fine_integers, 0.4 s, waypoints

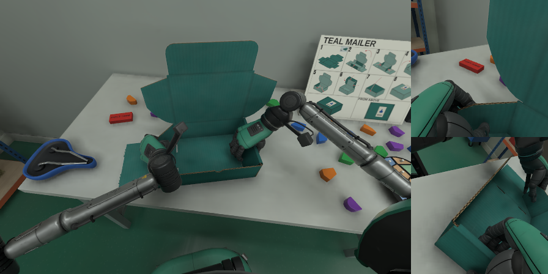R 405 -236 28, 1 -10 -99, -2 99 -10, 26, tips 16 28 124, 21 69 125, 4 68 125, -12 70 121, -28 65 109. L 504 24 41, 58 -34 -74, -60 -79 -11, 7, tips 18 -41 120, 16 -62 125, 4 -63 125, -12 -65 122, -28 -61 110. Base. Head -13 44. Camera 134 -18 508, 61 -16 -78, -22 -97 3
40508,-23576,2759,-251,31258,-1609,2597,1552,2759,12381,2053,6918,12543,419,6794,12518,-1232,7014,12090,-2766,6462,10913,50434,2389,4082,26422,-9532,10701,682,1840,-4083,12014,1586,-6212,12475,394,-6317,12527,-1189,-6513,12244,-2830,-6116,10970,0,0,0,-2251,7671

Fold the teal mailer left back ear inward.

40343,-23537,2822,-257,31256,-1619,1020,1658,4642,11785,2068,5648,12256,418,6301,12368,-1233,6954,12088,-2761,6394,10914,50270,2377,4281,26388,-9539,10811,609,1840,-4180,12014,1556,-6206,12480,412,-6239,12524,-1174,-6476,12225,-2801,-6100,10963,5,-2,-1,-2249,7670
